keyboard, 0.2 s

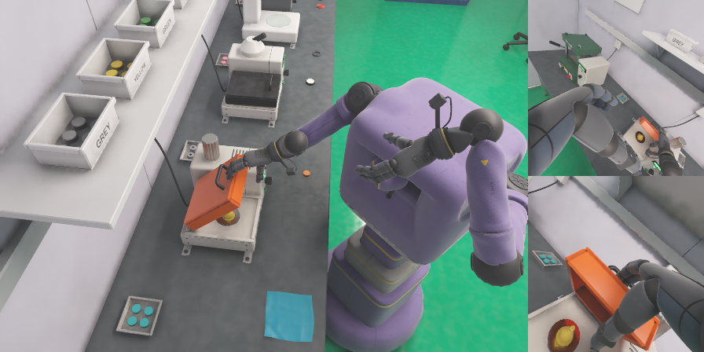R -61 947 805, -44 90 -6, -89 -44 -13, 83, tips 17 -11 104, 26 92 107, 7 92 107. L 241 604 577, -53 55 64, 58 -32 75, 83, tips 17 11 104, 26 -92 107, 7 -92 107. Camera 2051, 0 76 65, 100 0 0

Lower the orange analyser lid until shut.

R> d27 f33 s3 index 0 -2 0
